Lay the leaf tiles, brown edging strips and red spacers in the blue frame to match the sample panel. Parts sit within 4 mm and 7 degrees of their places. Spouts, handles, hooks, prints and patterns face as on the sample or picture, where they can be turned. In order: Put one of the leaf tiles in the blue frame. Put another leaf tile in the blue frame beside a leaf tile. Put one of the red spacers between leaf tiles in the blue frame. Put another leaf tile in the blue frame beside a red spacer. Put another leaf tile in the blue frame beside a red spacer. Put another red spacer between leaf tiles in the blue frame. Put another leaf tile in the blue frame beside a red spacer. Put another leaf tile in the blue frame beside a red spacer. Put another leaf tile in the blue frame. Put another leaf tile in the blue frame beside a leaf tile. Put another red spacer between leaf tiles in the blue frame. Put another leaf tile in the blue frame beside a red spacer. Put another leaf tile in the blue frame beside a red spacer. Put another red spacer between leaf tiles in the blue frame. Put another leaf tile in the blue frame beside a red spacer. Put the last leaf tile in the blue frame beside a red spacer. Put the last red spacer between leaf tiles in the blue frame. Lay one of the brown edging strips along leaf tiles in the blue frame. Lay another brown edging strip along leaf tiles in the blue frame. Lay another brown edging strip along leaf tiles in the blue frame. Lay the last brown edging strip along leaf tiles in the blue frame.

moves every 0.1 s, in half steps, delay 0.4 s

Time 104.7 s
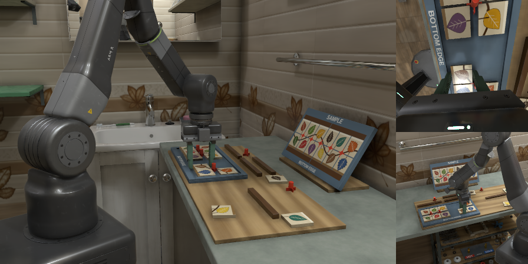C513 R503589513499600500598501522054e458456480

R498492498
R500484498
R502474496
R505466490
R514466471
R526470452500500500506
R543480428
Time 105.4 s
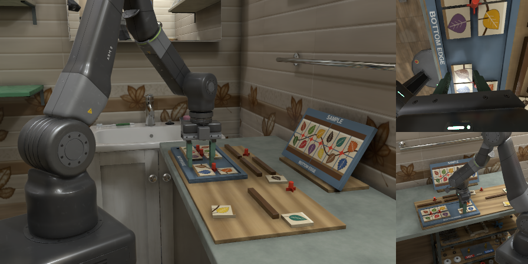C513 R503586513499600500598501522054e456455478

R555490409
R558498399
R560500397
R562500397
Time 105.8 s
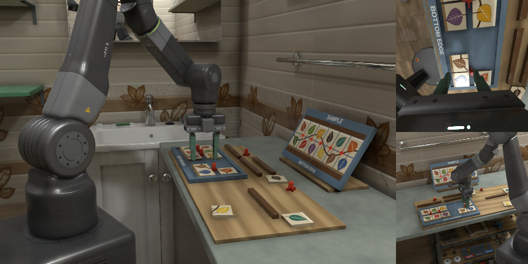C513 R507580505499600500598501522054e456452470

R562500397500500498500
R562500397
R562498397498500498500
R562498397
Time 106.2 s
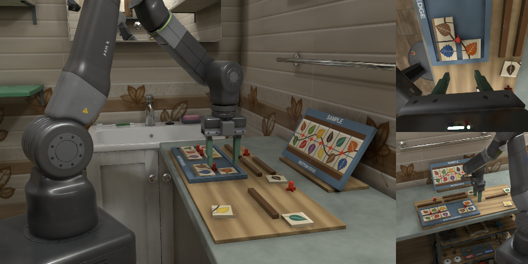C513 R521579484498600500598502522060e463452462

R560500397
R560506397
R561512401500500498500
R552518416
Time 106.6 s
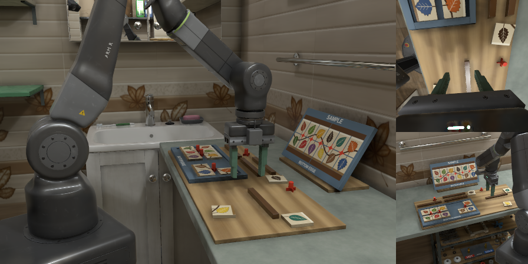C513 R535579461499600500598501522060e472454454

R539522433
R523520460498500498500
R511514481
R502506494
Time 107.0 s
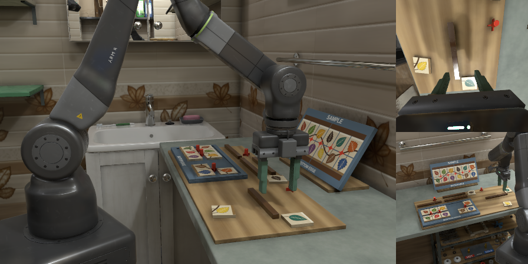C513 R548581439499600501598501522060e483459446

hold
hold
hold
hold
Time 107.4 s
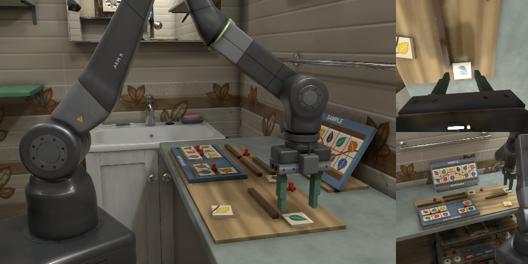C513 R553585431500600500598500522060e487462443

hold
R496498502
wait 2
R498498502
hold
R498506500
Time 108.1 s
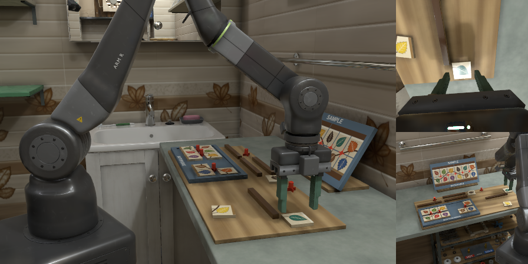C513 R553585431500600500598500522060e487462443

R498518500
R498524500
R498520500
R498512500
R496506500
R496502500500500500489
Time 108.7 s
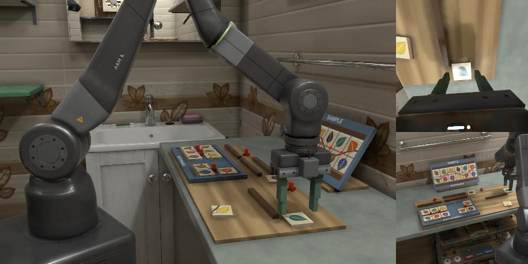C513 R553588431500600500598500522060e489463444

hold
hold
hold
hold
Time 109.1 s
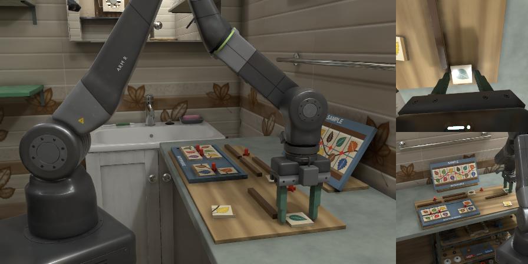C513 R553591431500600500598500522060e491464444

hold
R498492502
R498484500
R496472502
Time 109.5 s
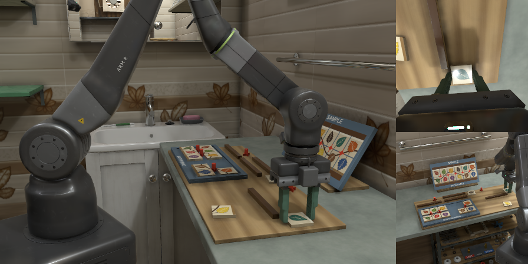C513 R553591431500600500598500522050e491464444

R496460504
R491454519
R483458537
R471468562
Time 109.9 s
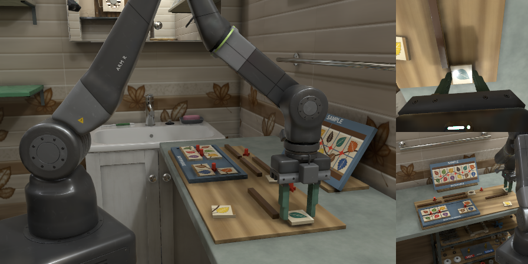C513 R553588431500600500598500522050e489463444

R463480587
R458490602
R456496606
R454500606502500498500
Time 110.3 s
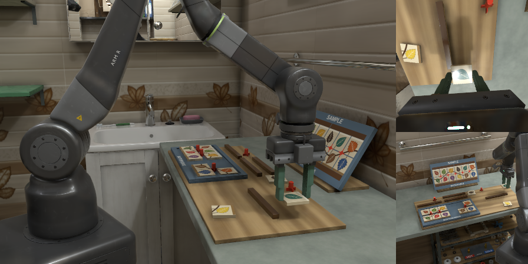C513 R549579440500600500598500522050e481458447

R454498608
R456498608
R456500608
R456498606
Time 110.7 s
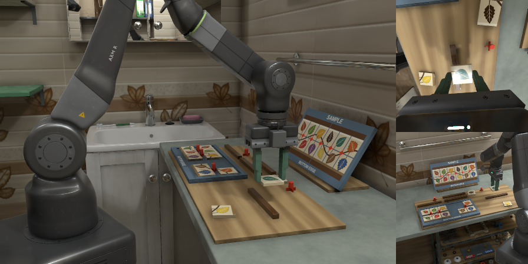C513 R540578463501600500598500522050e473455456

R454498606
R456500606
R456504606
R459508597
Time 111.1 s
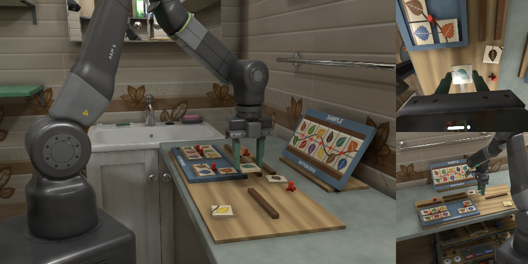C513 R531578486501600500598499522050e467455465

R466512581
R478512556
R488510529
R495506512
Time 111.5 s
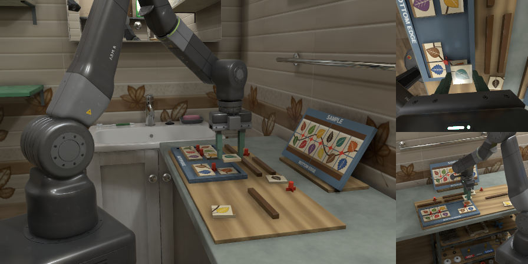C513 R521579509501600500598499522050e463456475

hold
hold
hold
hold
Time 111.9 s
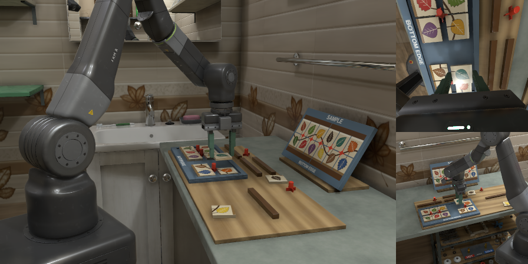C513 R518582518501600500598499522050e463458480

hold
R500498496
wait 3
R498512498500500498500
R498524496
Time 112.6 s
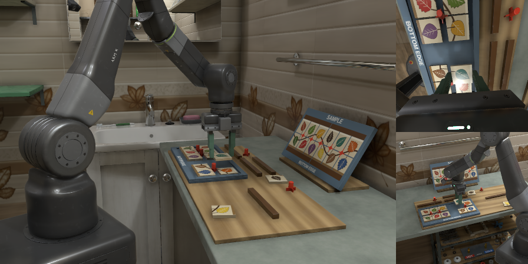C513 R518582518501600500598499522050e463458480

R500526498
R500520496
R500514496
R500508494
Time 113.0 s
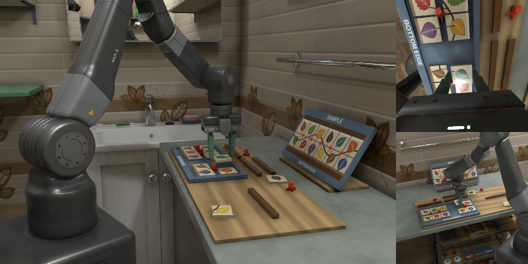C513 R518585517502600500598498522050e464459481

R500504496
R500502496500500500504
hold
hold
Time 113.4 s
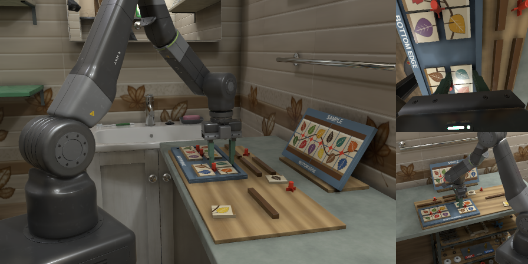C513 R518588517502600500598498522050e466461483

hold
hold
hold
hold
R498492500
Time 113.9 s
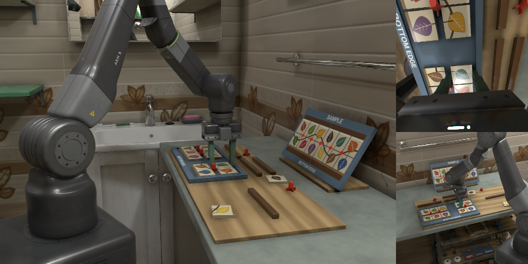C513 R518589517501600500598499522054e466461483

R498482500
R500472496
R505468490
R522466476
R541470459500500500468
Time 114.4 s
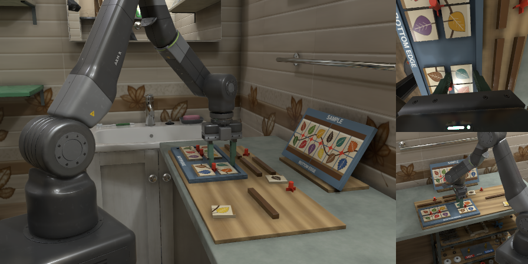C513 R518588517502600500598498522054e465460482

R561480437
R576490420500502502500
R584496413
R587498411
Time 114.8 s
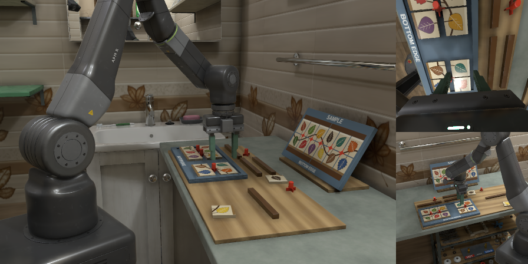C513 R522581513502600500598498522054e465458477

R585502411
R584506413
R573508426
R556510442498500500500
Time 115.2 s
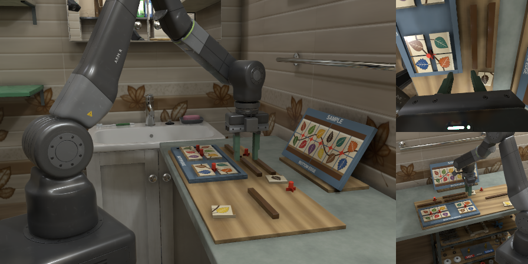C513 R539579496500600501598500521022e475460470

R533508463
R515506483
R504502494
hold
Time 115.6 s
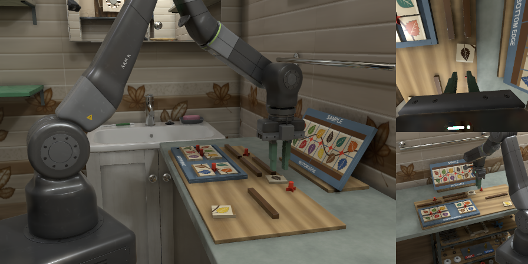C513 R557581478500600501598500521022e486465464

hold
hold
hold
hold
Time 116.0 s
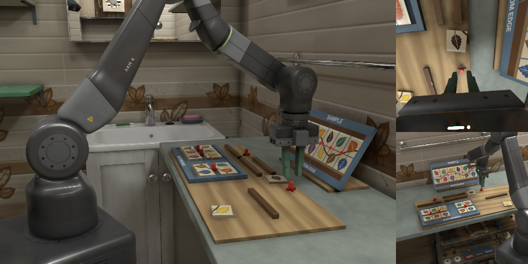C513 R560582475500600500598500521022e488466464

R496498502
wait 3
R498512500
R498526500
R498528500500498500500
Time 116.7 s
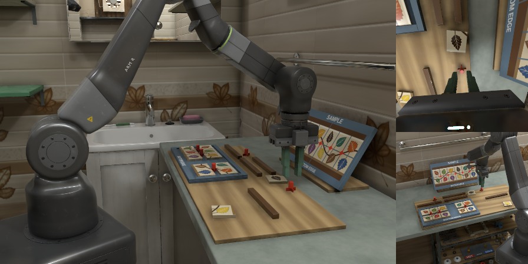C513 R560582475500600500598500521022e488466464

R498520500
R498510500
R498504500500500500487
hold
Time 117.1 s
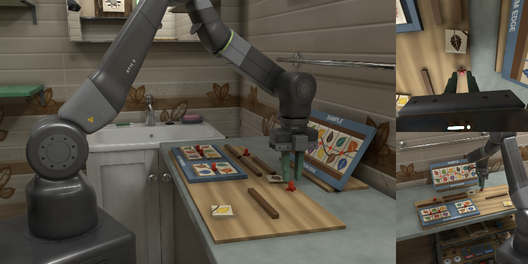C513 R560587475500600500598500522022e490468465

hold
hold
hold
R498488500
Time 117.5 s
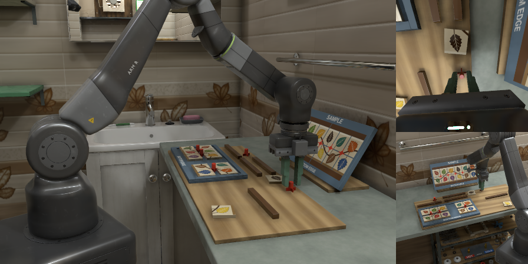C513 R560588475500600500598500522018e491469465

R496478500
R494466500
R490458507
R475454520
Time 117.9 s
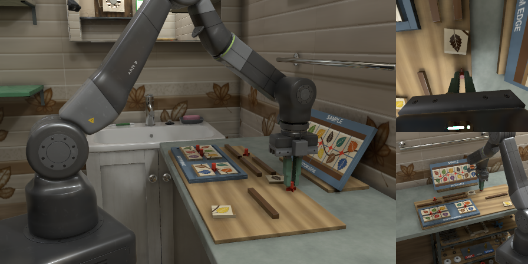C513 R560588475500600500598501522011e491468465

R457460537
R436474557
R423488572
R414494579
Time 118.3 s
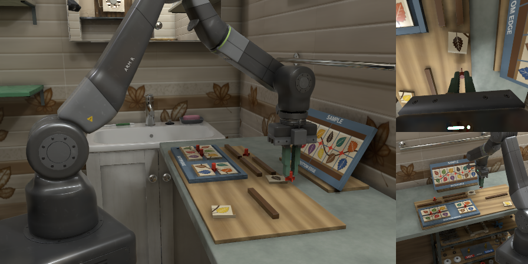C513 R558579477500600500598500522011e485464464

R410498579
R410498579
R412500579
R412504579502500500500
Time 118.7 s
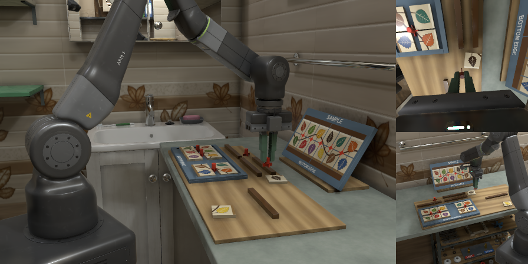C513 R542576492500600499598500522011e474459469

R416510577
R425514566
R442518553
R462516531
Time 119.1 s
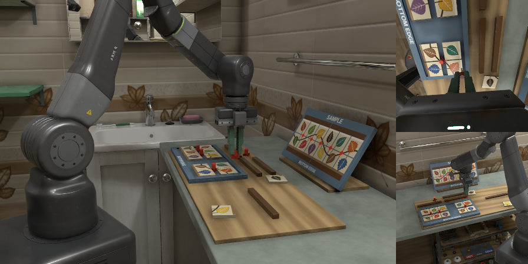C513 R522576510500600500598500522011e463456474

R481510514
R494504504
R498502500
hold
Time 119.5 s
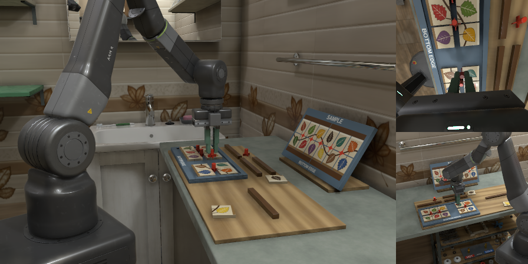C513 R509580522500600500598500522011e458456480

hold
R500498498
hold
R500498498
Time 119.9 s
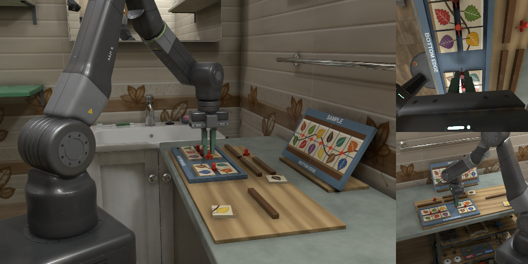C513 R509581522500600500598500522011e458457481

R502498496
hold
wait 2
R498508500500502500500
R498518500500506500500
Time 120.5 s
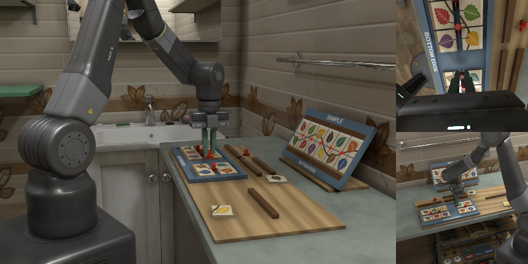C513 R509581522500600500598500522011e458457481

R498520500
R500516498
R500512496
R500508494
R498504496
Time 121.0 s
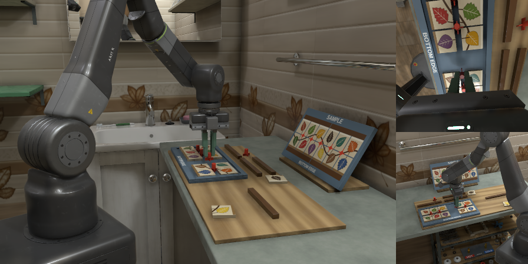C513 R509584522500600500598500519011e459458482

R498502496500500500507
hold
hold
hold
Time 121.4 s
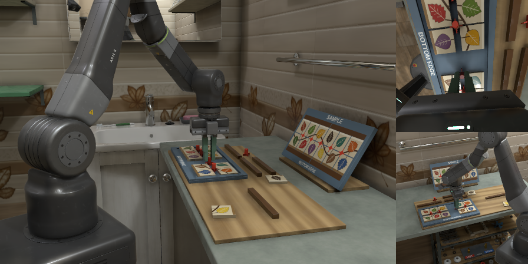C513 R509586522500600500598500519011e460459483

hold
hold
R500492500
R500486498
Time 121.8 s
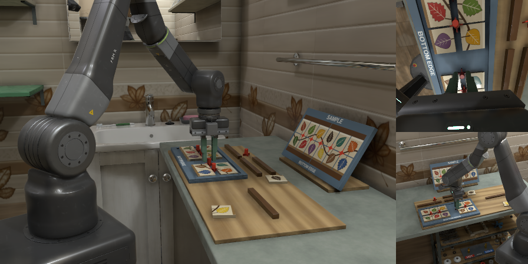C513 R509586522500600500598500519018e460459483

R500480494
R499476488
R500474470500502500500
R502476446500504500540
R506484417500506500540
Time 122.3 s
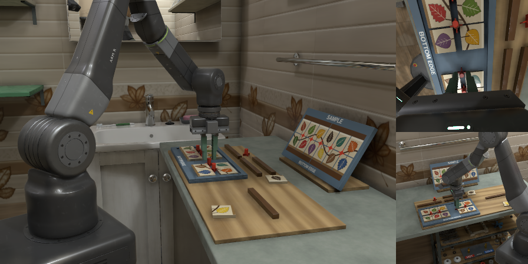C513 R509584521500600500598500519018e459458482

R508492397500506500540
R507496387500506500540
R507498385500506500539
R507498385500508498500
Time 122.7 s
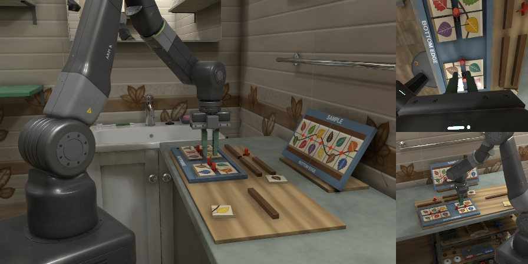C513 R510579510500600500599500516018e457454474

R507500383498508498500
R507500383498506500500
R507500385498506500500
R507504385498508500500
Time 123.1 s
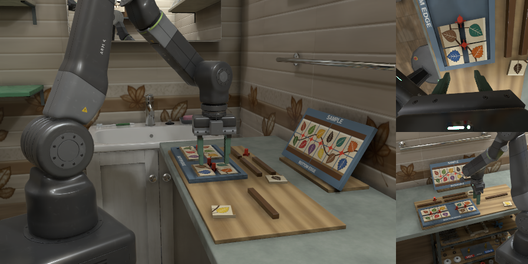C513 R512579485500600501599500511060e456450462

R507512389498508500500
R507518403
R506522423498504498500
R504520452
